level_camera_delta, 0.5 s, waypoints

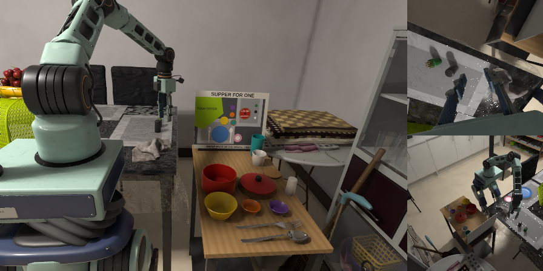R -164 378 1065, 0 100 0, 68 0 -73, 52. Base. Camera 1248, 2 41 91, 100 -6 0

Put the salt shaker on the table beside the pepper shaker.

R573492397499505500500 B500500500
